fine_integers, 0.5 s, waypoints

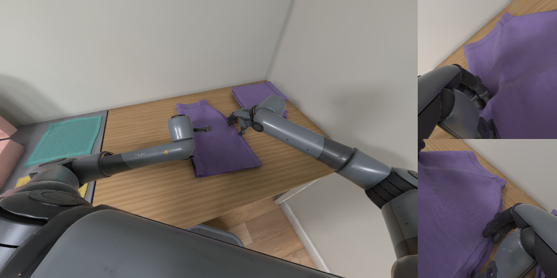R 599 2 18, -4 10 -99, 71 70 4, 60, tips 17 7 123, 27 84 125, 6 85 125, -16 81 121. L 486 213 18, 4 1 -100, -85 -52 -4, 25, tips 18 -31 121, 26 -70 124, 6 -74 123, -15 -72 121. Base. Head 14 52. Camera 122 18 520, 60 15 -79, 24 -97 0
59870,187,1829,-11770,-28311,-1216,6048,1678,743,12331,2690,8358,12474,560,8525,12460,-1566,8132,12113,48593,21324,1773,-27140,15256,-400,2479,1768,-3052,12134,2564,-6987,12357,560,-7376,12345,-1485,-7228,12090,0,0,0,2437,9086

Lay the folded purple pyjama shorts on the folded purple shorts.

60376,605,1433,-11725,-28273,-1250,1065,1829,3759,12066,2562,6352,12315,560,6822,12348,-1446,6803,12116,49036,21637,1610,-27217,15284,-183,1225,1788,-3471,12127,2508,-6370,12373,560,-6690,12374,-1443,-6562,12093,2,0,5,2453,9086
